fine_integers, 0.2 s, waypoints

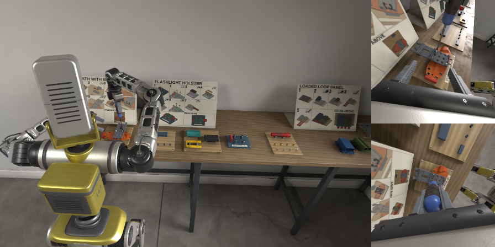R 499 -5 192, 0 0 -100, -84 -54 0, 29. L 477 104 88, 23 -79 -57, -96 -28 0, 80. Base. Camera -571 -389 916, 80 0 -60, 3 -100 4
49890,-516,19216,27528,-15130,89,2895,47710,10355,8752,19013,-14302,9956,7960,0,0,0

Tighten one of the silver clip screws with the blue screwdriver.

49755,-497,19272,30426,-7869,72,2022,47704,10357,8739,19013,-14302,9956,7960,-1,-1,0
